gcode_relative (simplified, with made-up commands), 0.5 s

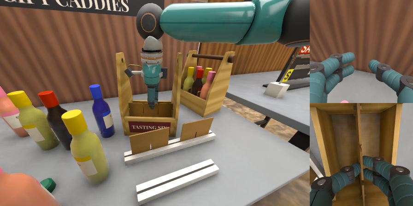R 501 -148 97, 8 -3 -100, 91 -41 9, 0, tips 0 -7 145, 12 7 146, -12 7 146. L 659 262 331, 91 9 -41, 10 -99 0, 22, tips 0 20 145, 12 -19 147, -12 -19 146. Base. Head -22 29. Camera 193 -34 283, 81 -33 -48, -37 -93 0

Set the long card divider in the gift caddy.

T1 G91 G1 X0.0 Y0.0 Z-2.5 A0.0 B0.0 C0.0 S8.4
T1 M100 (thumb) 0.0 -25.9 11.5
T1 M100 (index) 0.0 21.9 7.8
T1 M100 (middle) 0.0 21.9 7.8
T2 G91 G1 X0.0 Y0.0 Z0.0 A0.0 B0.0 C0.0 S21.8
